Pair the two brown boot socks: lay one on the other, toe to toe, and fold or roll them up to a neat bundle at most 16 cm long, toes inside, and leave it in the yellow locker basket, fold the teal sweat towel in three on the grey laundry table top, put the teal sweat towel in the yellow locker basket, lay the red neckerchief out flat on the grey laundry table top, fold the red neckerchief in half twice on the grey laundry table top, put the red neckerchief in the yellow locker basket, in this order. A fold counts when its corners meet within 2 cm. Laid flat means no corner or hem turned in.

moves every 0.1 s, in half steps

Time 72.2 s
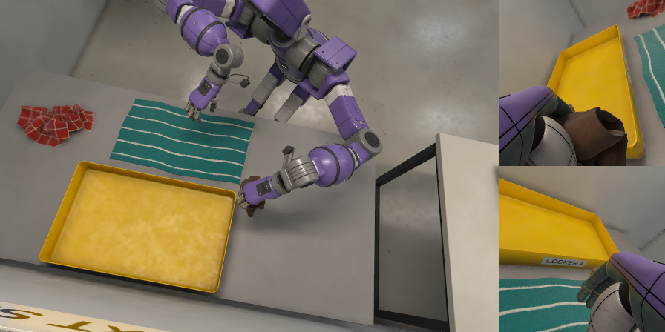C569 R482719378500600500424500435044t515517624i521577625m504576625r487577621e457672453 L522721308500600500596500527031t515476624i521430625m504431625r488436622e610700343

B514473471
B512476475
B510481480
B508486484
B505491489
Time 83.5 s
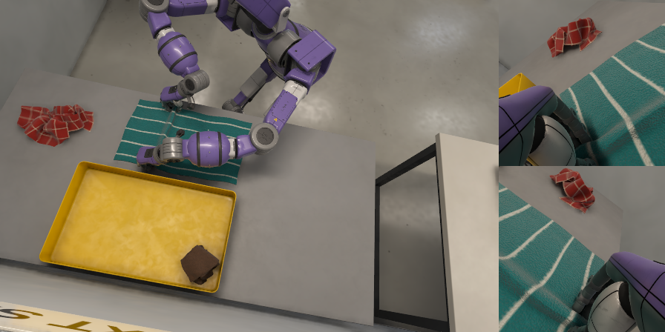C569 R450765407500600499402500518017t515527625i521560626m504560625r487561621e438692463 L437765349500600500599500483016t515470624i521440626m504440625r487443622e533717354

Rt500507499i500493499m500496500r500496500 L502510499t500495500i500505500m500504501r500505500
Rt500507499i500493499m500495500r500496500 Lt500493500i500506500m500505500r500505500
Rt500502499i500493499m500494499r500496500 Lt500492500i500506500m500505500r500505500
Ri500496500r500496500 Lt500493500i500506500m500505500r500506500
Ri500500499m500495500r500496500 L503512496t501492499i500507499m500505500
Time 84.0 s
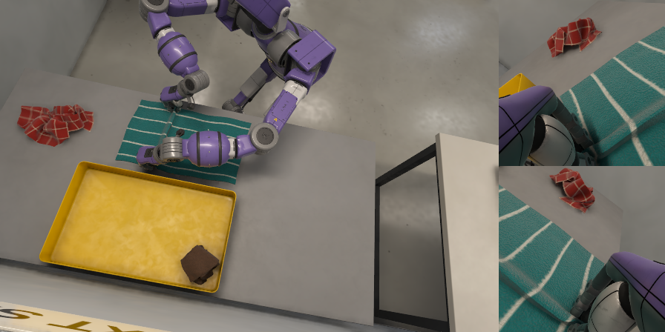C569 R450765407500600499402500518007t515530624i521552626m504553625r487554621e438692463 L437765349500600500599500483004t514466626i521446627m504446626r487452622e533717354

R500506500t500501500m500496500r500496500 Lt501496499i500507498m500506500
Rm500495500r500495500 Li500504499m500507499
Ri501500500m500499500r500494500 Lt501485496i499508497m500504498
Rt501511498i500495499m500498499r500496500 Lt502475492i498513495m501505496
Rt502520494i499489496m500496497 Lt503467487i498517493m501507495
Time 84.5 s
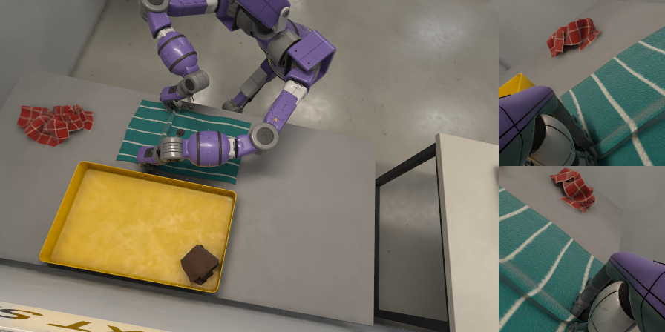C569 R450765408500600499402501518005t515531624i521553625m504550625r487547622e438692463 L438765349500600500598500483002t515465626i521448626m504448626r487453622e533717354

Rt503526490i498486494m500493496
Ri499486494 L501512497
R501508502t503524491 Li499517493
Rm501492496
Rm501491496
